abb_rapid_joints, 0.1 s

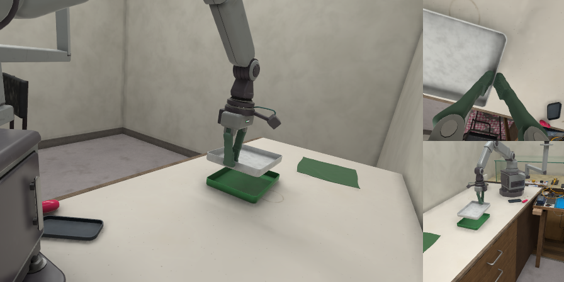R joints -38 61 75 0 45 82, 401 316 99, -1 0 -100, -70 -71 0, 2. Camera 194 -232 315, 25 92 -28, 97 -23 13
MoveAbsJ [-38.1,61.2,74.5,0.5,44.5,82.5], vmax, fine, tool0;
g_MoveTo 1.5;

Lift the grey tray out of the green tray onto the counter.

MoveAbsJ [-37.5,55.7,88.3,0.6,36.2,81.8], vmax, fine, tool0;
g_MoveTo 0.4;
